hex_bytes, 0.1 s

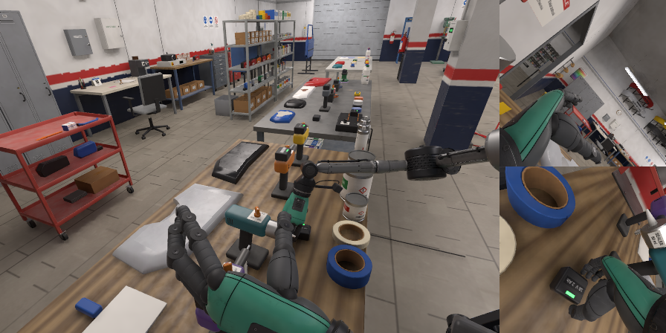R 129 617 668, -11 95 30, -35 25 -90, 64, tips 15 7 124, 21 87 126, 4 85 125, -12 86 122, -26 83 111. L -23 189 223, -17 -14 98, 95 22 20, 96, tips 15 12 123, 21 -106 124, 4 -106 125, -13 -107 122, -28 -104 102. Camera 1526, -2 48 88, 100 4 0

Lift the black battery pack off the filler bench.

80080080080080080062C8008008008008107FA800800800800800800800800800800800800800800800000800800800800800800800800800800800800800800800
